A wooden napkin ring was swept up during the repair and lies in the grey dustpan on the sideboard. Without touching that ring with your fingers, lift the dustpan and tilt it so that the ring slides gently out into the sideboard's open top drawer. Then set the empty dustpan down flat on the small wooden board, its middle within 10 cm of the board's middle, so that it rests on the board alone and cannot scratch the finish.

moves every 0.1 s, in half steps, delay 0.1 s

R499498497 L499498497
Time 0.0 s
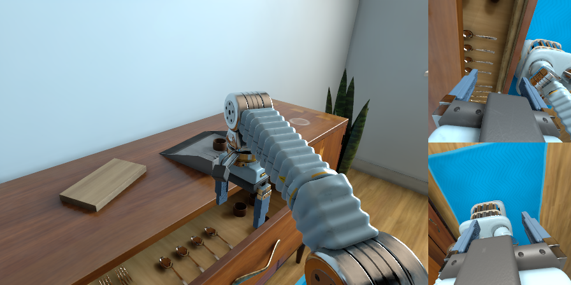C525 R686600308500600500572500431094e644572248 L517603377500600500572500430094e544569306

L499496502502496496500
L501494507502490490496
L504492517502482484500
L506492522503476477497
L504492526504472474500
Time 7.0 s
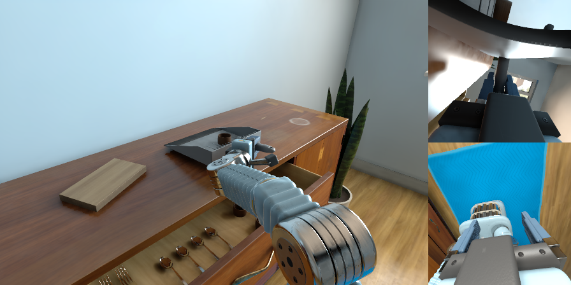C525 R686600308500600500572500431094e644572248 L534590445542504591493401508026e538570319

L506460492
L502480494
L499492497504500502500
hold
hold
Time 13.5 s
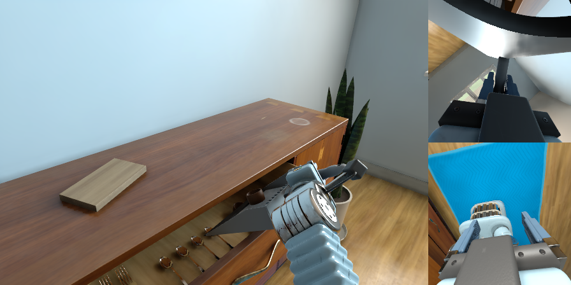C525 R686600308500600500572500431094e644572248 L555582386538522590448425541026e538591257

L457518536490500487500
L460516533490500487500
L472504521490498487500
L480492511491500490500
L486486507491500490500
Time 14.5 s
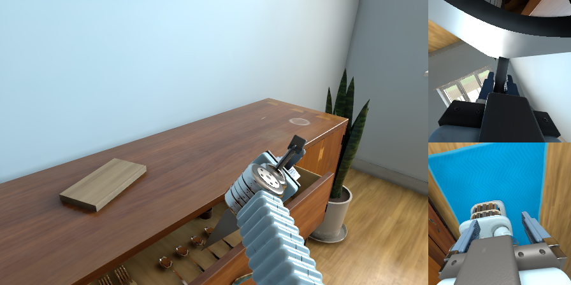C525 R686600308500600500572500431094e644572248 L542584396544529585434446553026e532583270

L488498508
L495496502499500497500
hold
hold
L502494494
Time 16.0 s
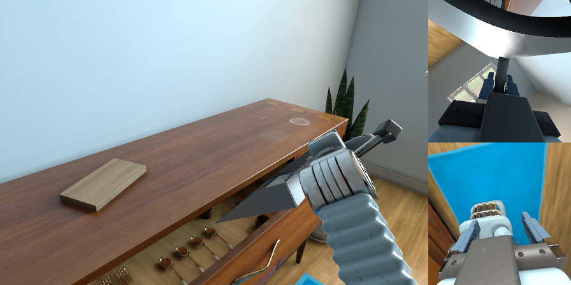C525 R686600308500600500572500431094e644572248 L565561377537521590452421538026e549591256

L481484488519500521500
L445500503518502520500
L408512514516502518500
L392518520516500518500
L382524524515498517500
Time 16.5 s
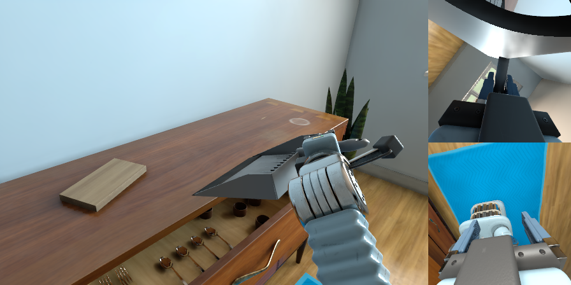C525 R686600308500600500572500431094e644572248 L551562377535513593466409525026e538594254

L381524526511498515500
L381524526510498513500
L381524526510500513500
L383526527511500511500
L381526526511498511500
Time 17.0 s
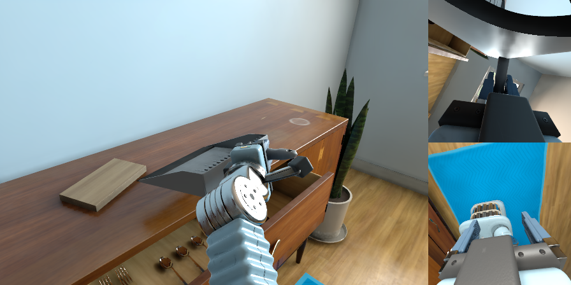C525 R686600308500600500572500431094e644572248 L522569384534508594477404517026e517598258

L383524525509498510500
L383524525508498512500
L383526527508498512500
L385526526510498513500
L387526527509498510500
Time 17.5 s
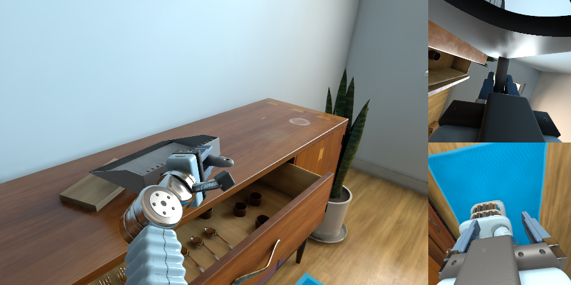C525 R686600308500600500572500431094e644572248 L493576390533504594486401510026e500604266

L390526526509500510500
L395524523507500509500
L398526522507498509500
L405528519
L417530517503498503500
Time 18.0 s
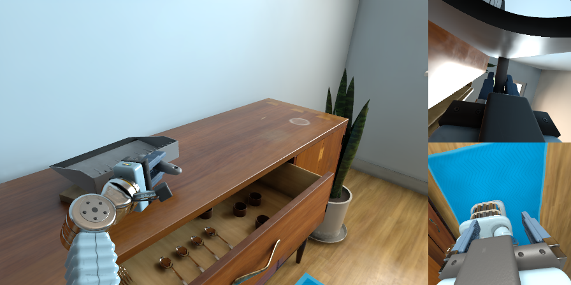C525 R686600308500600500572500431094e644572248 L468583396533502595492400505026e486611276

L434530514
L452532511
L474530504
L491526501503500503500
L499514497
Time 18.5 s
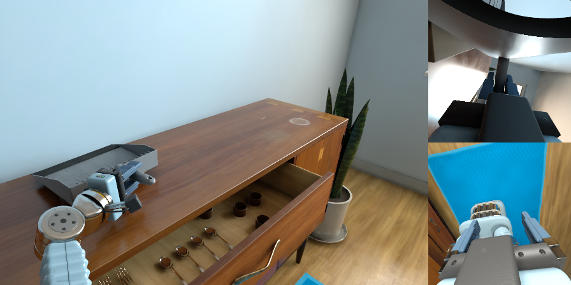C525 R686600308500600500572500431094e644572248 L457592399532502595493400504026e480617280

L501506498
L496504498
hold
hold
Le505494498
Le518470499
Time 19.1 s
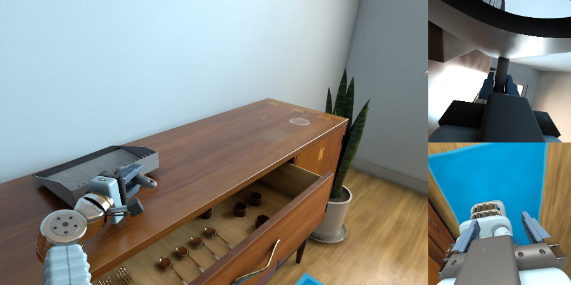C525 R687600308500600500572500431094e644572248 L458592398532502595494400504026e480617280

Le532448502
Le540434508
Le543432511
Le544432518
Le546432525
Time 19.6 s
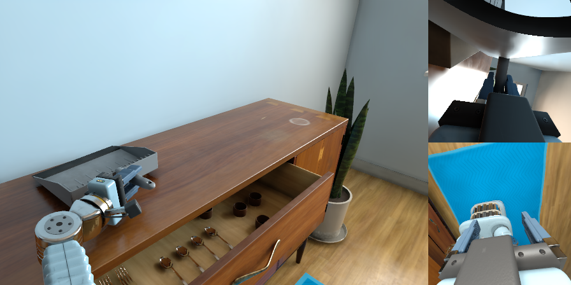C525 R686599308500600500572500431094e644572248 L457593398533501594493400504026e489603282

Le545436532
Le539448531
hold
hold
hold
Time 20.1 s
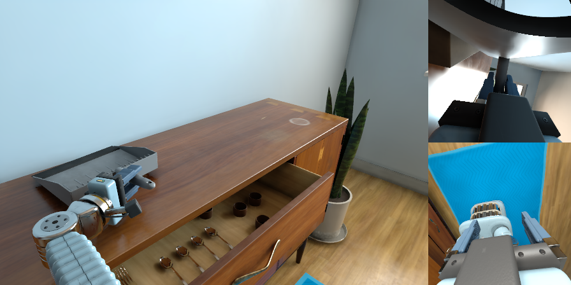C525 R686600308500600500572500431094e644572248 L457593399532501595493400504026e496593288

L501498498
L501500498500500500520
hold
hold
hold
L500496496
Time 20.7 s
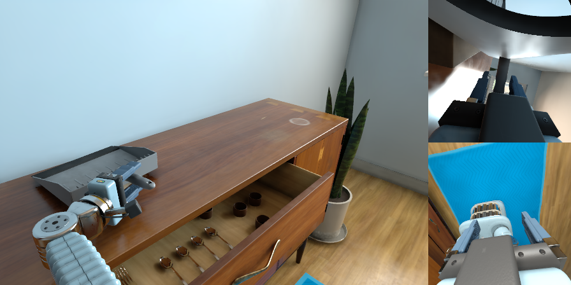C525 R686600308500600500572500431094e644572248 L457593398532501595493400504046e496593288

L492496473
L482494445500500500503
L472488417
L466478404500500500506
L463462402
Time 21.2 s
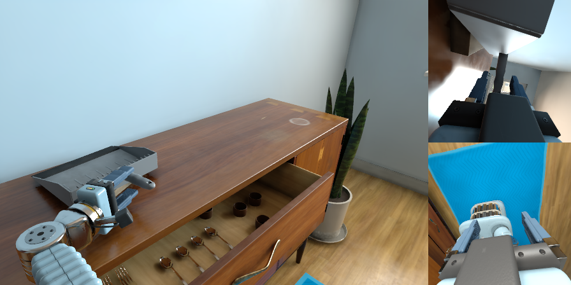C525 R686600308500600500572500431094e644572248 L453592387532502595493400504055e498594281

L460446408
L469448429
L478458450
L487474473
L496486490502500501503
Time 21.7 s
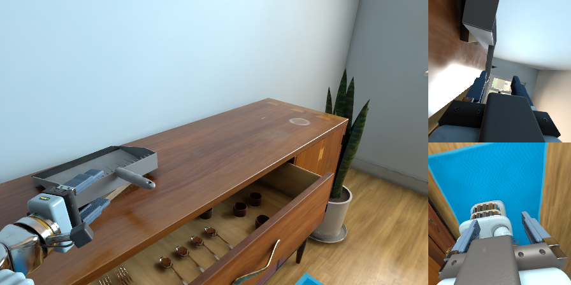C525 R686600308500600500572500431094e644572248 L446582369532502595493400504055e498595280

hold
hold
hold
hold
hold
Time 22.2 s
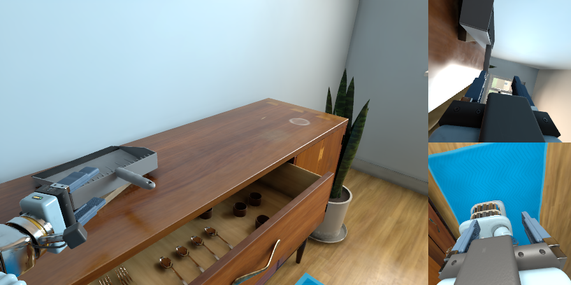C525 R686600308500600500572500431094e644572248 L445582369532501595493400504058e498595279

L501498498
hold
hold
hold
hold
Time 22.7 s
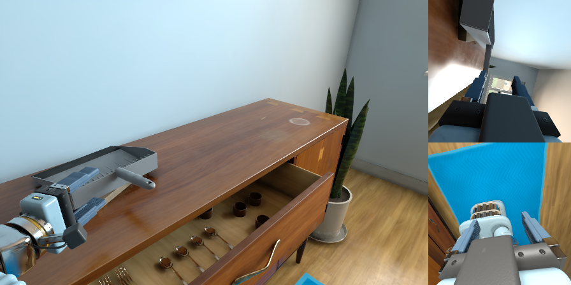C525 R686600308500600500572500431094e644572248 L445582368532501595493400504058e498596279

done
